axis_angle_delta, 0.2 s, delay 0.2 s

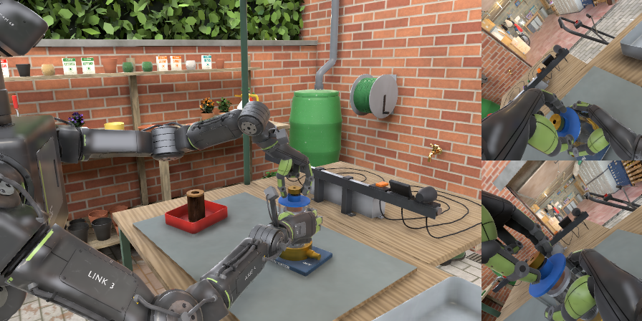R 654 105 135, 20 96 -20, 98 -21 0, 75, tips 16 1 124, 21 91 125, 4 92 125, -12 93 122, -27 91 108. L 642 81 210, 0 2 -100, -99 -13 0, 43, tips 15 -20 124, 23 -76 126, 6 -81 126, -10 -40 66, -21 -39 59. Base. Camera 254 -747 540, 28 92 -26, 96 -29 -3

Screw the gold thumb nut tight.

right position: -0.1 -0.2 -0.2; rotation: 0.00 1.00 0.03 0.5; gripper: 6.0; thumb: 0.0 3.4 -0.3; index: -0.1 -1.7 0.0; middle: 0.0 -0.8 0.0; ring: 0.1 -0.5 0.0; little: -0.1 0.0 0.0
left position: 3.2 0.8 0.1; rotation: 0.12 0.15 -0.98 0.5; gripper: 3.9; thumb: 0.0 0.0 0.0; index: 0.0 0.2 0.0; middle: 0.0 0.7 -0.1; ring: 0.0 0.0 0.0; little: 0.0 0.0 0.0
base: 0.0 0.0 -0.1
